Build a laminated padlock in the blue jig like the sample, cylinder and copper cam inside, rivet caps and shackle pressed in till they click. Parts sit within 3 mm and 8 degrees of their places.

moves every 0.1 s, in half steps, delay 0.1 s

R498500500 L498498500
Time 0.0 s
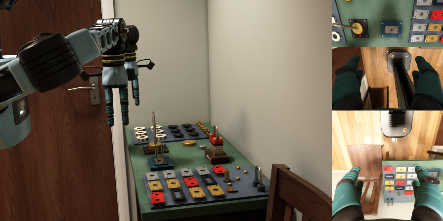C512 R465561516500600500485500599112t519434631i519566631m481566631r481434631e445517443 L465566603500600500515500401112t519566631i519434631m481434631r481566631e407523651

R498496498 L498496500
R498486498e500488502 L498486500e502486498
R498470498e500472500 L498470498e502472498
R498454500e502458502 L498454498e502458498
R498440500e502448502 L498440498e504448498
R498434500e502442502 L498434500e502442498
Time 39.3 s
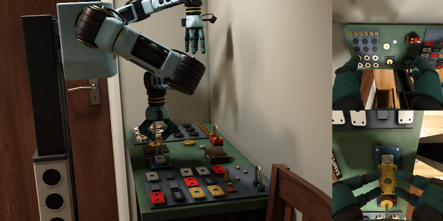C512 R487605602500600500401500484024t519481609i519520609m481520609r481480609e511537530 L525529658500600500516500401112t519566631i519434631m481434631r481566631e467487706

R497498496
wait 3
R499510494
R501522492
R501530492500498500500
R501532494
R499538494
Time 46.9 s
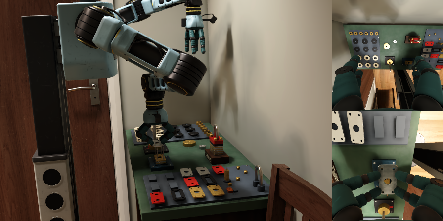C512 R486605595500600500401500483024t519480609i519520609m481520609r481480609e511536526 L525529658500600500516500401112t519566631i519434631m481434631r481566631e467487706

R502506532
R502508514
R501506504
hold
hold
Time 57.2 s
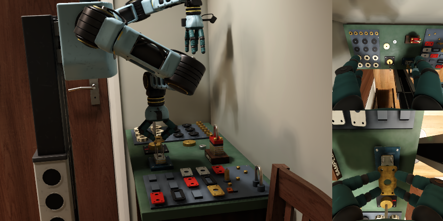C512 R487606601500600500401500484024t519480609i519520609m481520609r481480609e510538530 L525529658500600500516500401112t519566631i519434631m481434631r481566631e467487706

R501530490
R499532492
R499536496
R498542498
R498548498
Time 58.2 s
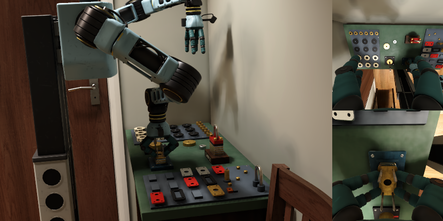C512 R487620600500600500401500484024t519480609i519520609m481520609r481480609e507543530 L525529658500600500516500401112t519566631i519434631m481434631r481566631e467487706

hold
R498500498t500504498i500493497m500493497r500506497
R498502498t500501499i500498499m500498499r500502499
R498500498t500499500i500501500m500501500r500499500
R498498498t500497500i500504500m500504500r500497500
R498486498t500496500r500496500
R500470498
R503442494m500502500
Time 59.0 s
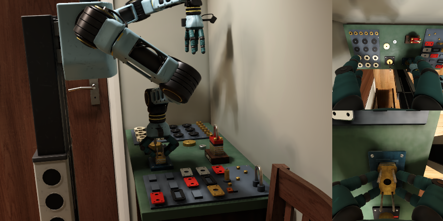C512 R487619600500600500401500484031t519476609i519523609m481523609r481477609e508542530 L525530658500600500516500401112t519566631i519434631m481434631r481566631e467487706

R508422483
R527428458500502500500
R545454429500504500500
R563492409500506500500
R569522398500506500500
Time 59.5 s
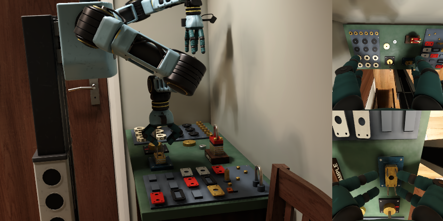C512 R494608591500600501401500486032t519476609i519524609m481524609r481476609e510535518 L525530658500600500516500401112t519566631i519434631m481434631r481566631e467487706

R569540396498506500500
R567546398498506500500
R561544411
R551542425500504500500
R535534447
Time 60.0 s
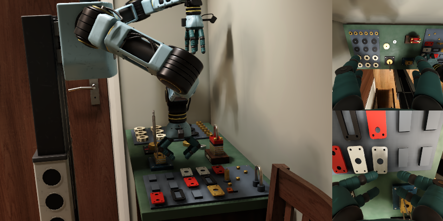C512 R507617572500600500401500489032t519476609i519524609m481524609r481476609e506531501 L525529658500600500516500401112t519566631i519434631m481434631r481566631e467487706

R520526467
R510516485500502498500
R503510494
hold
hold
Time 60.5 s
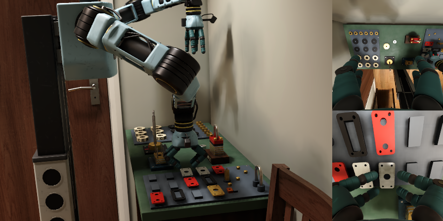C512 R510620567500600500400500490032t519476609i519524609m481524609r481476609e505531499 L525529658500600500516500401112t519566631i519434631m481434631r481566631e467487706

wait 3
R498498500
hold
hold
R500510502
R500520502
R500528502
R498526500
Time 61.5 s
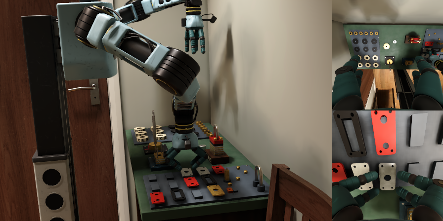C512 R510623568500600500400500491032t519476609i519524609m481524609r481476609e504533500 L525529658500600500516500401112t519566631i519434631m481434631r481566631e467487706

R498518500
hold
hold
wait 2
Rt500505500i500495500m500495500r500505500
hold
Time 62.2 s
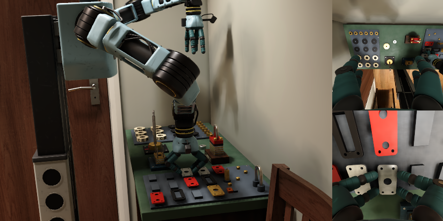C512 R510625568500600500400500491032t519476609i519524609m481524609r481476609e504534501 L525529658500600500516500401112t519566631i519434631m481434631r481566631e467487706

Ri500495500m500495500
Rt500501500i500499500m500499500r500501500
Rt500502499i500496498m500496498r500504498
Rt500504498i500494497m500495497r500506497
R498496500i500493496m500494496r500507496
R494486503t500505497m500493496
R486472516i500492496m500492496r500508496
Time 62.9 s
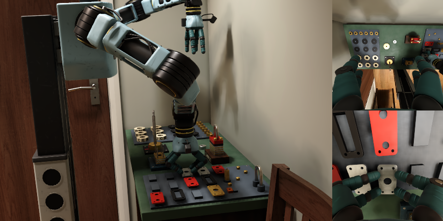C512 R510625568500600500400500490024t519480609i519520609m481520609r481480609e504533501 L525529658500600500516500401112t519566631i519434631m481434631r481566631e467487706

R473456536500498500500t500506497i500491495m500492495r500509495
R457444558500496500500
R446436576
R441434585500494500500e527502567
R437434587e526502577
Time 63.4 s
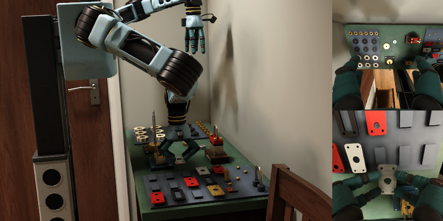C512 R502614580500600500401500488024t519480609i519520609m481520609r481480609e508534508 L525529658500600500516500401112t519566631i519434631m481434631r481566631e467487706

R435434589500494500500
R435436589500494502500
R438450583
R445474574500496500500
R459498554
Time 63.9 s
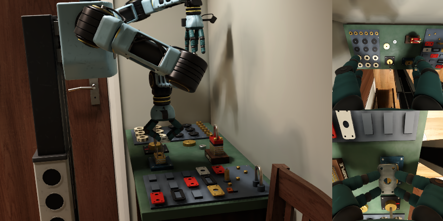C512 R490603598500600500401500485024t519480609i519520609m481520609r481480609e511535526 L525529658500600500516500401112t519566631i519434631m481434631r481566631e467487706

R474512532
R487516512
R494512503
R498508498
hold
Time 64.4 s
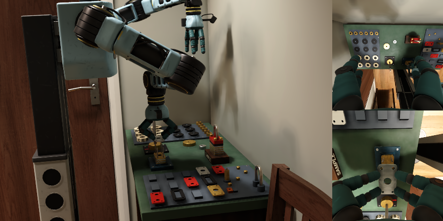C512 R487605602500600500401500484024t519480609i519520609m481520609r481480609e511537531 L525529658500600500516500401112t519566631i519434631m481434631r481566631e467487706

hold
hold
hold
R499512496
R499524492500498500500
R499532492
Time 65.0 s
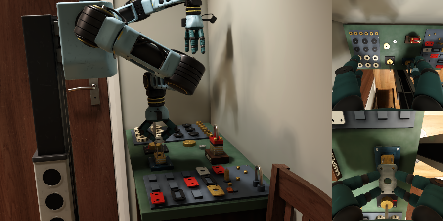C512 R487606602500600500401500484024t519480609i519520609m481520609r481480609e510538531 L525529658500600500516500401112t519566631i519434631m481434631r481566631e467487706

R499534492
R499542494
R499550496
R498550498
R498540498
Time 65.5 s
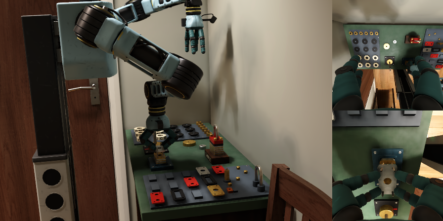C512 R487616601500600499401500483024t519480609i519520609m481520609r481480609e508541531 L525529658500600500516500401112t519566631i519434631m481434631r481566631e467487706

R498524498
R498510498
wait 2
R500500498t500504497i500493496m500494496r500507496
R500502498t500502499i500498499m500498499r500502499
Rt500499500i500501500m500501500r500499500
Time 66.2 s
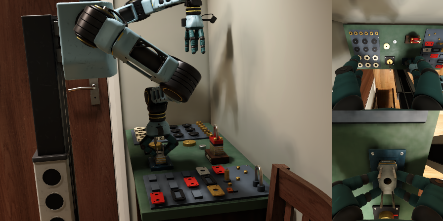C512 R487620601500600500401500483024t519480609i519520609m481520609r481480609e507542531 L525529658500600500516500401112t519566631i519434631m481434631r481566631e467487706

R498496498t500496500i500504500m500504500r500496500
R498482498
R499464496
R505434489m500502500
R513412474i500501500
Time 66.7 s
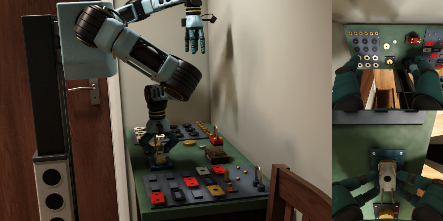C512 R487615601500600500401500483031t519476609i519524609m481524609r481476609e508541530 L525530658500600500516500401112t519566631i519434631m481434631r481566631e467487706

R531420443
R551450411
R564484389
R570508376
R574520373
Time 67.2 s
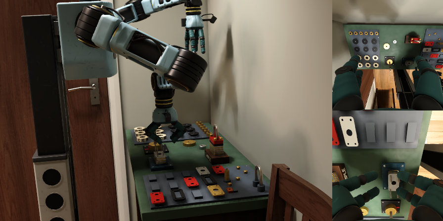C512 R496605587500600500401500483032t519476609i519524609m481524609r481476609e511533516 L525529658500600500516500401112t519566631i519434631m481434631r481566631e467487706

R572526373
R574528375
R572528375
R572528375
R572526373
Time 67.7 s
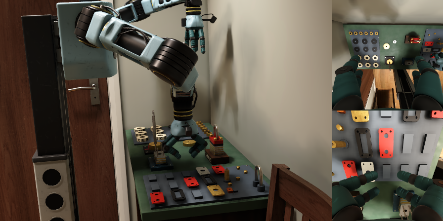C512 R512611558500600500401500483032t519476609i519524609m481524609r481476609e501524490 L525529658500600500516500401112t519566631i519434631m481434631r481566631e467487706

R574526373
R572526377500498500500
R566528386
R558528402
R541526430
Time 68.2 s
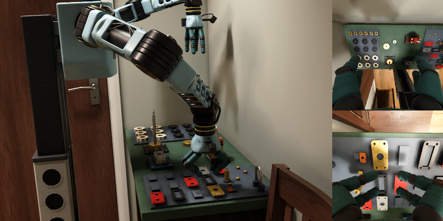C512 R525616536499600501402499483032t519476609i519524609m481524609r481476609e494520481 L525529658500600500516500401112t519566631i519434631m481434631r481566631e467487706

R524520456e500496498
R511514478
R505508489
hold
hold
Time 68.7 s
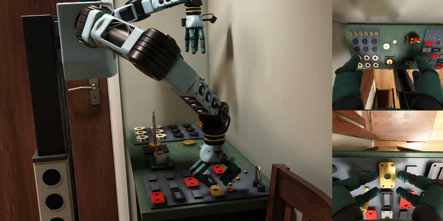C512 R530620528499600500402499482032t519476609i519524609m481524609r481476609e493519480 L525529658500600500516500401112t519566631i519434631m481434631r481566631e467487706

R498500500
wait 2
R498510502
R498520502
R498528502
R498526502
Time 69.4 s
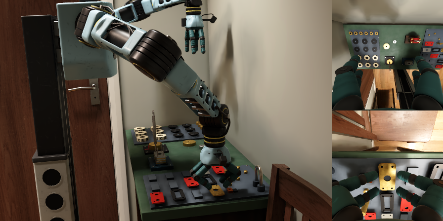C512 R530623528499600500402499483032t519476609i519524609m481524609r481476609e494520481 L525529658500600500516500401112t519566631i519434631m481434631r481566631e467487706

R498518500
hold
hold
hold
R498488500
R498478500
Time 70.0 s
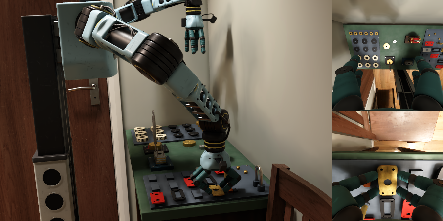C512 R530625528499600500402500483032t519476609i519524609m481524609r481476609e494521481 L525529658500600500516500401112t519566631i519434631m481434631r481566631e467487706

R498472500
R498474500
R498482500
R498488500
hold
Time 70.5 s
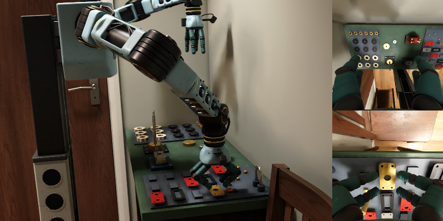C512 R530621528500600500402500482032t519476609i519524609m481524609r481476609e493519480 L525529658500600500516500401112t519566631i519434631m481434631r481566631e467487706

hold
hold
R500508500
R500520500
R498526500
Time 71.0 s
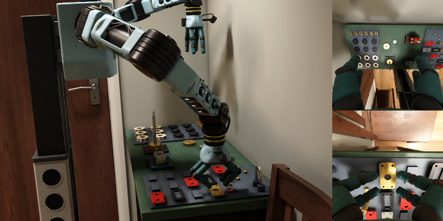C512 R530622528500600500402500483032t519476609i519524609m481524609r481476609e493520480 L525529658500600500516500401112t519566631i519434631m481434631r481566631e467487706

R498526502
R498518500
R498508500500500498500
hold
hold
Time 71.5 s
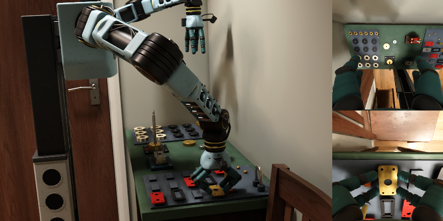C512 R530625528500600500402500483032t519476609i519524609m481524609r481476609e494522481 L525529658500600500516500401112t519566631i519434631m481434631r481566631e467487706

hold
Rt500505500i500495500m500495500r500505500
hold
Rt500505500i500495500m500495500r500505500
Rt500501500i500499500m500499500r500501500
Rt500503499i500496498m500496498r500504498
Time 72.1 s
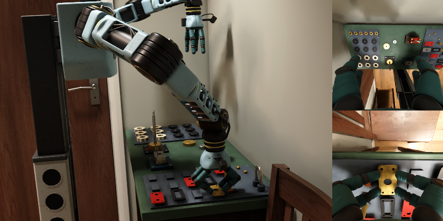C512 R530625528500600500402500483024t519480609i519520609m481520609r481480609e494521481 L525529658500600500516500401112t519566631i519434631m481434631r481566631e467487706

Rt500504498i500494497m500494497r500506497
R498500500t500505497i500493496m500493496r500507496
R496490503i500492496r500508496
R491478509m500492495r500508495
R478464533t500506497i500491495m500491495r500509495
R462458560
R447458586
R437464603e530508530
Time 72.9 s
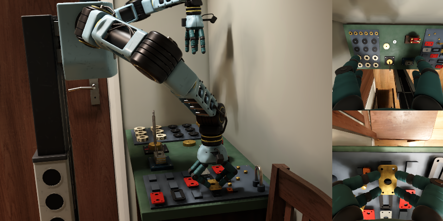C512 R527621533500600500402500482024t519480609i519520609m481520609r481480609e494520481 L525529658500600500516500401112t519566631i519434631m481434631r481566631e467487706

R432468612
R428470614
R428470614
R426472615500502502500
R428472614
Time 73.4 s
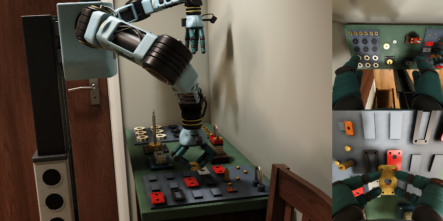C512 R513613557501600500402501483024t519480609i519520609m481520609r481480609e502525491 L525529658500600500516500401112t519566631i519434631m481434631r481566631e467487706

R426472615
R428472614
R428472614
R428472614e529528611
R430472612
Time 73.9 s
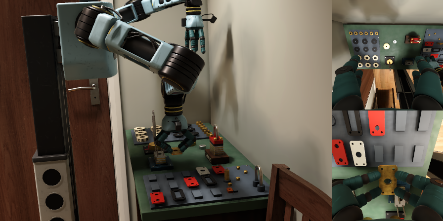C512 R500609579500600499401500483024t519480609i519520609m481520609r481480609e509531507 L525529658500600500516500401112t519566631i519434631m481434631r481566631e467487706

R435476601
R443484586
R460494562
R475502538502502500500
R486504518
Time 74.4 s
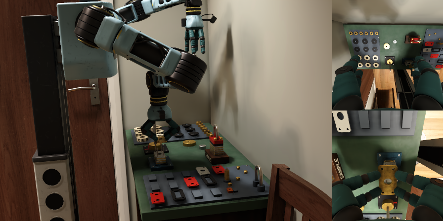C512 R488605600500600499401500483024t519480609i519520609m481520609r481480609e511537529 L525529658500600500516500401112t519566631i519434631m481434631r481566631e467487706

R493504507
hold
hold
hold
R499512496
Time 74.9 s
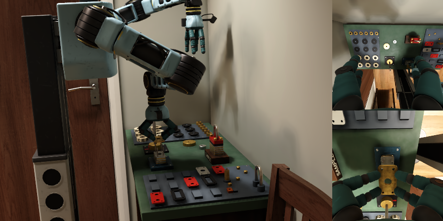C512 R487605602500600500401500484024t519480609i519520609m481520609r481480609e511537530 L525529658500600500516500401112t519566631i519434631m481434631r481566631e467487706

R499524492500498500500
R499532490
R499534492
R499540494
R499546496
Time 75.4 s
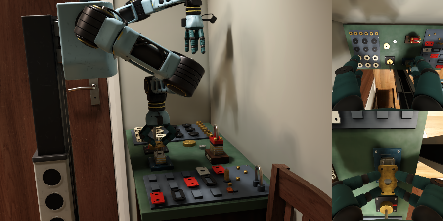C512 R487611601500600500401500483024t519480609i519520609m481520609r481480609e510539530 L525529658500600500516500401112t519566631i519434631m481434631r481566631e467487706

R500544498
R498536498
R498520498
R498510498
hold
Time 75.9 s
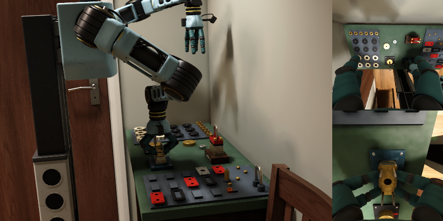C512 R487618601500600500401500483024t519480609i519520609m481520609r481480609e508542531 L525529658500600500516500401112t519566631i519434631m481434631r481566631e467487706

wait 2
R498500498t500505497i500493496m500493496r500507496
Rt500502499i500498499m500498499r500502499
Rt500499500i500501500m500501500r500499500
R500496498t500496500i500504500m500504500r500496500
R500482498
R501464496t500496500r500496500
R509434489
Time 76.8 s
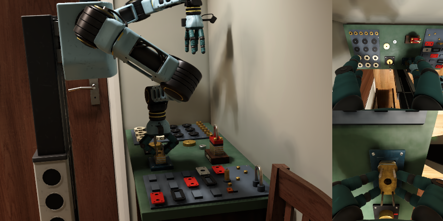C512 R487617601500600500401500483030t519477609i519523609m481523609r481477609e508541530 L525529658500600500516500401112t519566631i519434631m481434631r481566631e467487706

R521414477
R548432453
R578468431
R598510414
R605534407
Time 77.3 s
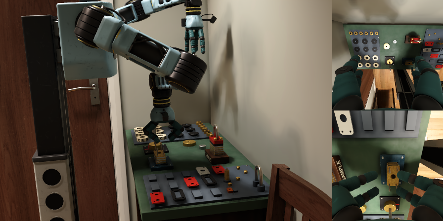C512 R494606595500600500401500483033t519475609i519524609m481524609r481476609e511535522 L525530658500600500516500401112t519566631i519434631m481434631r481566631e467487706

R604546405
R603548408500502498500
R594548415
R581544427
R557538446
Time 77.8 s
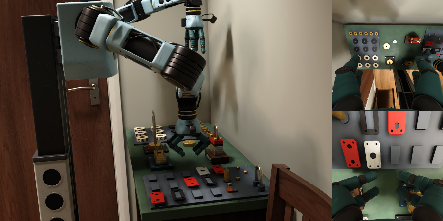C512 R517615575500600500401500484033t519475609i519524609m481524609r481476609e508530504 L525529658500600500516500401112t519566631i519434631m481434631r481566631e467487706

R536528467
R516518482
R507512493
R501506496
hold
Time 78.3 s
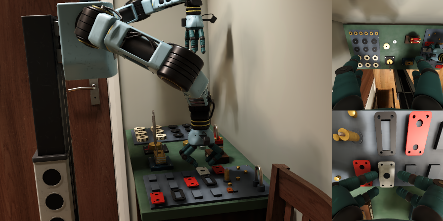C512 R523620569500600500401500484033t519475609i519524609m481524609r481476609e507530503 L525529658500600500516500401112t519566631i519434631m481434631r481566631e467487706

hold
hold
R500510500
R500520500
R500526500
R500526500
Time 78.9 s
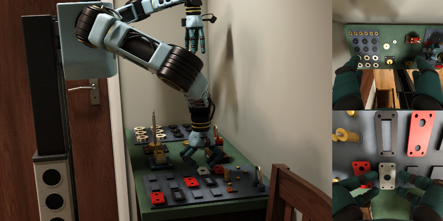C512 R523622569500600500401500484033t519475609i519524609m481524609r481476609e507531504 L525529658500600500516500401112t519566631i519434631m481434631r481566631e467487706

hold
R498510500
hold
hold
hold
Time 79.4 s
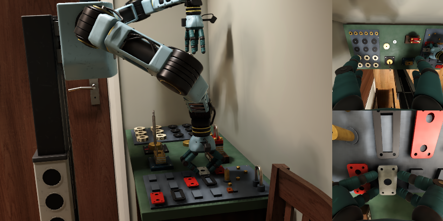C512 R523625569500600500401500484033t519475609i519524609m481524609r481476609e507533504 L525529658500600500516500401112t519566631i519434631m481434631r481566631e467487706

Rt500505500i500495500m500495500r500505500
hold
Rt500505500i500495500m500495500r500505500
Rt500500499i500499499m500499499r500501499
Rt500503499i500495498m500495498r500505498
Rt500504498i500494497m500494497r500506497
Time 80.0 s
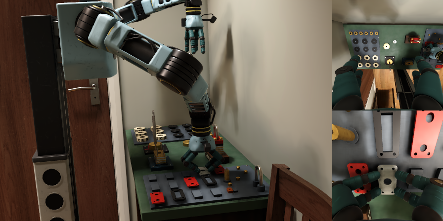C512 R523625569500600500401500484024t519480609i519520609m481520609r481480609e507533504 L525529658500600500516500401112t519566631i519434631m481434631r481566631e467487706

R498500498r500507497
R492492503t500505497i500493496m500493496r500507496
R485484510i500492496m500492496r500508496
R465472529i500491495m500491495r500508495
R444462546t500506497
R424454565e515500534
R413448574
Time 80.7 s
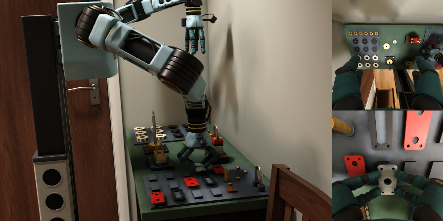C512 R518621574500600500401500484024t519480609i519520609m481520609r481480609e508533507 L525529658500600500516500401112t519566631i519434631m481434631r481566631e467487706

R408446579
R406446579
R406448579
R408450579
R415456572
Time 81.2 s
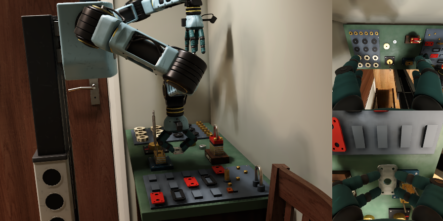C512 R500610591501600500401501484024t519480609i519520609m481520609r481480609e511535520 L525529658500600500516500401112t519566631i519434631m481434631r481566631e467487706

R426466562
R447480543
R465494527
R481500513
hold
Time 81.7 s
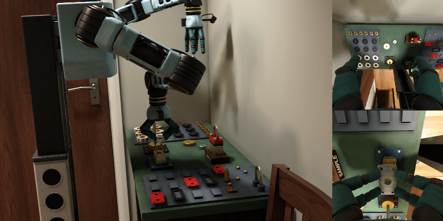C512 R488605602501600500401501484024t519480609i519520609m481520609r481480609e510538530 L525529658500600500516500401112t519566631i519434631m481434631r481566631e467487706

R494500501
hold
R498500498
hold
hold
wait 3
